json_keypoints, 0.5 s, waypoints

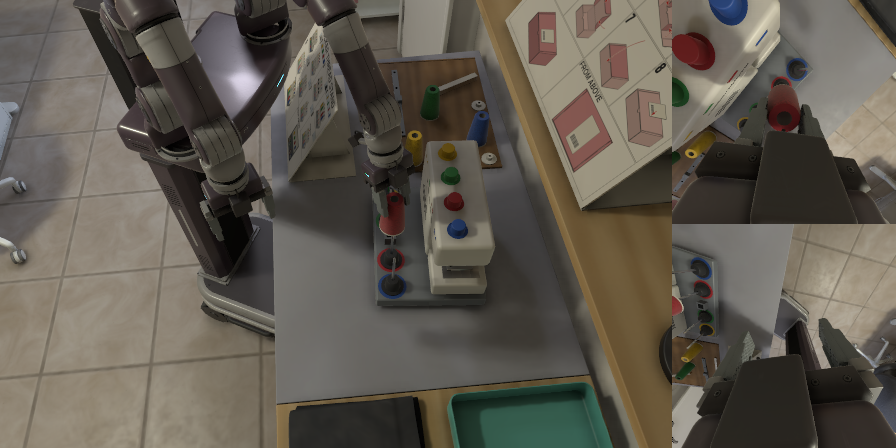R 276 -330 377, 0 0 -100, -64 -76 0, 94. L 503 -123 273, 21 -15 -97, -58 -82 0, 45. Base. Camera 696 -778 1226, -25 49 -83, 92 39 -5
{"right": {"points": [275.3, -330.0, 496.5, 312.4, -286.0, 376.8, 238.9, -373.2, 376.2]}, "left": {"points": [478.2, -105.0, 389.1, 484.6, -149.1, 273.1, 522.2, -96.1, 273.2]}, "base": [0.0, 0.0, 0.000]}

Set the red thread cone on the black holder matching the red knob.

{"right": {"points": [274.6, -329.4, 496.8, 311.7, -285.4, 377.1, 238.2, -372.5, 376.6]}, "left": {"points": [480.3, -105.6, 295.9, 489.2, -148.2, 180.0, 524.0, -99.1, 180.3]}}
